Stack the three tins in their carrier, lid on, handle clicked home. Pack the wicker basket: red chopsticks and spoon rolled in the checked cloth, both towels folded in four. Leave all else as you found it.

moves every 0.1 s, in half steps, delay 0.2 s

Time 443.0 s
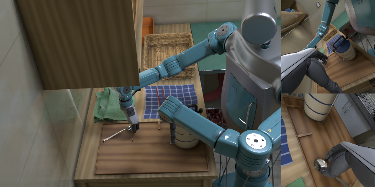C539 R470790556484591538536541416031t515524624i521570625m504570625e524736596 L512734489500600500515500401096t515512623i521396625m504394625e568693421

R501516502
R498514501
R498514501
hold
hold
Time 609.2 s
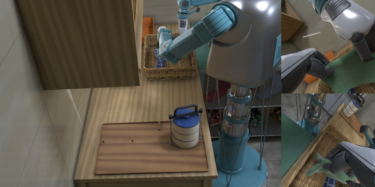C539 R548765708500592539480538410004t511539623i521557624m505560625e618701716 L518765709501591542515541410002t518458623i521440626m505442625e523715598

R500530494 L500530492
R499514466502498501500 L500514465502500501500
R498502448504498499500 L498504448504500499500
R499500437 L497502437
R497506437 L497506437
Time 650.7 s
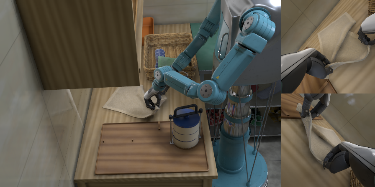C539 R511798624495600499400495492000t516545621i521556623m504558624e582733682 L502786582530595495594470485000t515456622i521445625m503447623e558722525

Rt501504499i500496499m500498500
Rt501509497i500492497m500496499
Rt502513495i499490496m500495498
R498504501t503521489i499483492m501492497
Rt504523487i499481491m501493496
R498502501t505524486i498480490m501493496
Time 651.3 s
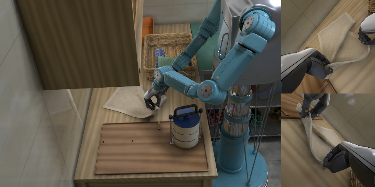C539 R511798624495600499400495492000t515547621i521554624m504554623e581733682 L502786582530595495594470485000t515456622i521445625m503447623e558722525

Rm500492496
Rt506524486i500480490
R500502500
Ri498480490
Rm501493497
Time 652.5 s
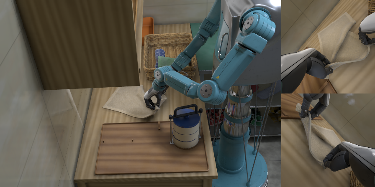C539 R510798623495600499400495492000t514546624i521553626m504551625e581733682 L502786582530595495594470485000t515456622i521445625m503447623e558722525

Rt502512495i499487495m500495497
Rt504524488i497480491m500491494
R502502503t503519490i498483492m500494495
R501494502t502505497i498494497m500501498
R501486502t502491501i500504499m501507500
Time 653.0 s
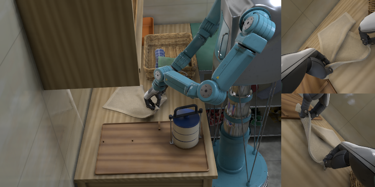C539 R510798624495600499400495492000t513549623i521551626m503549625e581733682 L502786582530595495594470485000t515456622i521445625m503447623e558722525

R500482500t503492502i503501500m500503501
R502486499t502489502i501504500m501505501
Rt501487501i500508500m501509500
R502496499500502503500t501484500i500514500m501514500
Rt500482500i500517500m500517500
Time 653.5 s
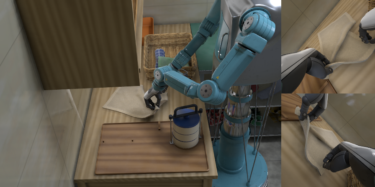C539 R511795624495600500400495492005t515537624i521557626m504557625e581733683 L502786582530595495594470485000t515456622i521445625m503447623e558722525

R502498499t500483500i500516500m500516500
R502498499500502500500m500511500
R502498499
R502498499
R502498499500502503500
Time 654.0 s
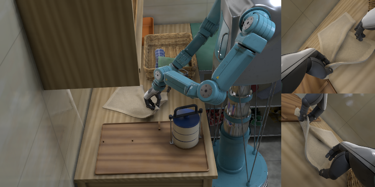C539 R511794623494600499400494494046t515516624i521577626m504578625e582733683 L502786582530595495594470485000t515456622i521445625m503447623e558722525

R503498498
hold
R503498500
R503498500500502500500
R503498500501502502500
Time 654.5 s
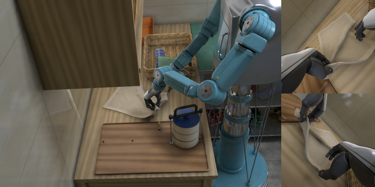C539 R512794623492600499400492495047t515515624i521578626m504578625e583734683 L502786582530595495594470485000t515456622i521445625m503447623e558722525

hold
R502500499
hold
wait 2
R503506498t500501500i500499500m500499500
R508510497
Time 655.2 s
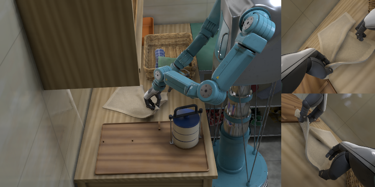C539 R512793623492600500400492496047t515515624i521578626m504578625e584734683 L502786582530595495594470485000t515456622i521445625m503447623e558722525

R512512496
R513512498
R507514500
R503514500
R500512500
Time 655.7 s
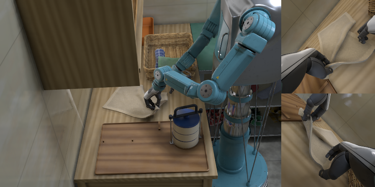C539 R514796622492600500400492496046t515516624i521577626m504577625e585735682 L502786582530595495594470485000t515456622i521445625m503447623e558722525

R500510500
hold
R501508502t501502500i500499500m500498500
Rt501506500i500495500
R501506502500500503500t502515498i499490498m500496499
R498506501t503527494i499483496m500492498
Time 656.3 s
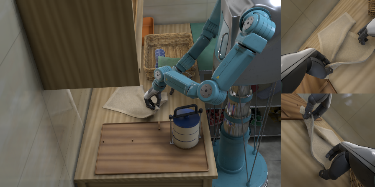C539 R514798622492600500400492496045t514516624i521576626m504576625e585735681 L502786582530595495594470485000t515456622i521445625m503447623e558722525

Rt503529492i499482495m500490497
Rt501515496i500490498m500492499
R500500500500500503500t499499502i500499501
Rt499493503i500502501m500499501
R500500500500500503500t499493503i500502501m500500501e496498505
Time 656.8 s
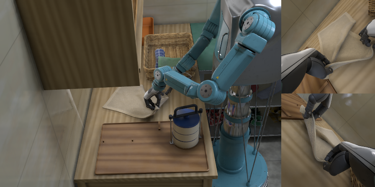C539 R514799622491600499401491496006t517541619i520560622m504566623e586735681 L502786582530595495594470485000t515456622i521445625m503447623e558722525

R498502501t499493502i500503501m500501501
R498502501501500502500t499493502i501504502m500501501
R501502502501500502500t499492502i501505502m500501501
R501502502500500503500t499495502i500502501m500500501
R501504502500500503500t500500501m500501501
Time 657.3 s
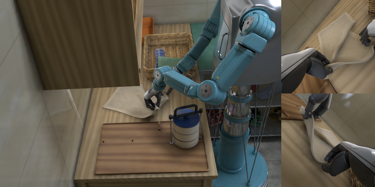C539 R514798622488599499401488496016t516534623i521563625m504566624e586735682 L502786582530595495594470485000t515456622i521445625m503447623e558722525

R501504502501500504500t500507498i500494498m500498499
Rt502517494i500488496m500494498
R498504501501500504500t503526489i499483493m500491496
R499502498499500506500t503527487i499482493m500490496
R500500500499500506500t503524488i499483493
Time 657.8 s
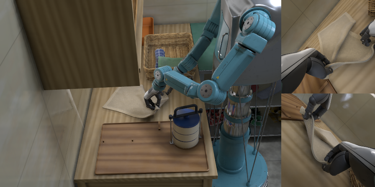C539 R514799623485599499401485496005t516541621i521559623m504563624e587735682 L502786582530595495594470485000t515456622i521445625m503447623e558722525

R500500500499500506500t503524487i500482492m501494498
R500502500500500507500t504525487i499480492m501493498
R500502500500500507500
R502502499499500506500t503525486i499479491m500492497
R501502502t505526486
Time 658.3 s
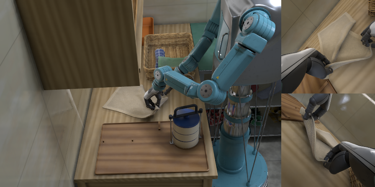C539 R513799622480598499402479496000t515544621i519558624m504558623e589736682 L502786582530595495594470485000t515456622i521445625m503447623e558722525

R501502502501500502500t506524488i503480492m501493498
Rt505523489i503481492m501494498
Rt505525487i502479491m501492497
R500504500t505527486i501478490m501491497
R497504500t504527485i498477490m501491496
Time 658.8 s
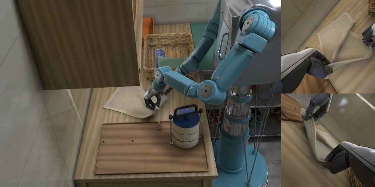C539 R514798622477597499403477496000t515544621i519558624m503558623e589736682 L502786582530595495594470485000t515456622i521445625m503447623e558722525

Rt503527485i493480491m501491496
Ri494479490
Ri496478489
Rt505527485i499476489
hold
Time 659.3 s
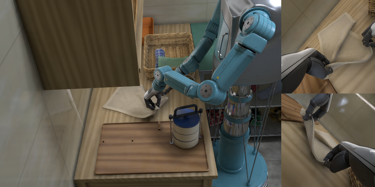C539 R513798622477597499403477496000t515547621i522557625m503556623e589736681 L502786582530595495594470485000t515456622i521445625m503447623e558722525

Rm501490496
Ri498476488
Rt505528484i499475488
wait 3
R507496510501502494500 L512498503
R514486517501502492500 L523494505
R517478517500500490500 L531492505
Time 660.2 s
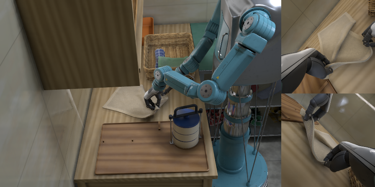C539 R513798622477597499403477496000t515547622i521557625m503556624e589736682 L502786582530595495594470485000t515456622i521445625m503447623e558722525

R519476516500500490500 L532494507
R529484516500500490500 L539500506500500500500
R540492515500498490500 L543504506501500504500
R545496515500498490500 L548506502500500507500
R546496516501498492500e517492527 L548506502500500507500
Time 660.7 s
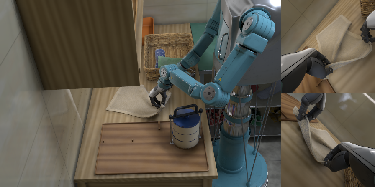C539 R520794627486599499401486496000t515547622i521557626m503556624e592734689 L511785584529596495594470484000t515456622i521445625m503447623e563725522

R546496516501498492500e517492527 L548506505502500506500
R545498515500498490500e517492524 L547508503501500509500
R543500511500498490500e518494519 L546512502501500512500
R540502508501498492500e516496516 L547516501502500516500
R537504508503498493500 L544518500503500518500
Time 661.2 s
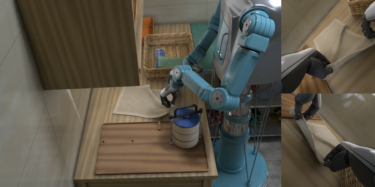C539 R532793631495600499400495494000t515547622i521557626m503556624e597732695 L523787585521598496596478484000t515456622i522445625m503446623e573728517

R536506506503498493500 L542518500503500518500
R531506505 L534518500503500518500
R524506503499500498500 L529520499503500518500
R520506503 L525520497503500518500
R518508502 L522518496503500515500
